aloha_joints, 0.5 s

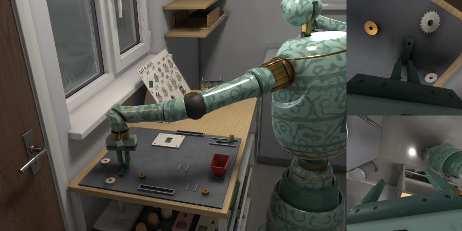R joints 116 101 -88 124 -131 133 -84, 324 -463 209, 1 0 -100, -86 50 0, 110. L joints 70 72 -66 44 116 -96 -50, 431 695 28, -1 1 -100, 76 65 0, 15. Torso joints 264. Base. Camera -572 1307 772, 68 -60 -43, -68 -74 -5
[1.224, 1.249, -1.150, 0.769, 2.018, -1.674, -0.870, 0.14, 2.020, 1.756, -1.531, 2.172, -2.294, 2.320, -1.464, 1.00, 0.264, 0.000, 0.000, 0.000]

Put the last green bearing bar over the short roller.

[1.242, 1.372, -1.132, 1.212, 2.053, -1.783, -0.676, 0.00, 2.020, 1.756, -1.532, 2.171, -2.293, 2.320, -1.464, 1.00, 0.264, 0.000, 0.000, 0.000]
